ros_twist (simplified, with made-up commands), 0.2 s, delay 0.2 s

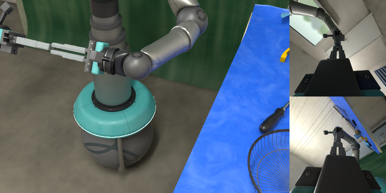R 419 44 210, 0 100 0, -76 0 -65, 6. L 418 70 209, 1 -100 -1, 60 1 -80, 6. Camera 1119 605 823, -68 -28 -68, -36 93 -2

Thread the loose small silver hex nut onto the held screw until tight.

right_twist: {linear: {x: 0.003, y: -0.003, z: 0.000}, angular: {x: 0.03, y: 2.20, z: 0.00}}
right_gripper: {position: 0.000}
left_twist: {linear: {x: 0.001, y: 0.001, z: -0.002}, angular: {x: 0.03, y: -2.16, z: -0.03}}
left_gripper: {position: 0.000}
